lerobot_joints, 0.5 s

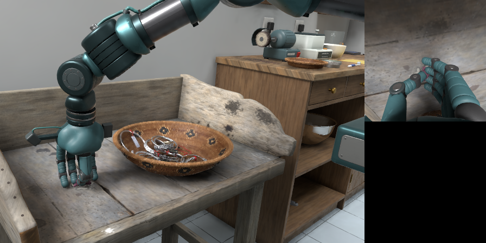R joints -49 75 55 9 46 51, 550 551 17, 13 -2 -99, 98 -15 13, 0, tips 0 -7 141, 35 1 144, 12 7 146, -12 6 146, -35 4 144. Camera -104 849 384, 70 -65 -30, -66 -75 6
{"j1.pos": -49.2, "j2.pos": 75.3, "j3.pos": 55.0, "j4.pos": 9.2, "j5.pos": 45.6, "j6.pos": 51.3, "grip.pos": 0, "thumb_x.pos": 0.0, "thumb_y.pos": -7.0, "thumb_z.pos": 141.0, "index_x.pos": 34.5, "index_y.pos": 1.2, "index_z.pos": 144.1, "middle_x.pos": 11.5, "middle_y.pos": 7.3, "middle_z.pos": 145.6, "ring_x.pos": -11.5, "ring_y.pos": 6.2, "ring_z.pos": 145.8, "little_x.pos": -34.5, "little_y.pos": 3.7, "little_z.pos": 144.0}

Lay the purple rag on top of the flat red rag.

{"j1.pos": -49.0, "j2.pos": 73.5, "j3.pos": 55.8, "j4.pos": 9.2, "j5.pos": 46.6, "j6.pos": 51.0, "grip.pos": 0, "thumb_x.pos": 0.0, "thumb_y.pos": 0.3, "thumb_z.pos": 137.4, "index_x.pos": 34.5, "index_y.pos": 1.1, "index_z.pos": 144.1, "middle_x.pos": 11.5, "middle_y.pos": 1.6, "middle_z.pos": 143.3, "ring_x.pos": -11.5, "ring_y.pos": 1.2, "ring_z.pos": 144.2, "little_x.pos": -34.5, "little_y.pos": 3.6, "little_z.pos": 144.1}
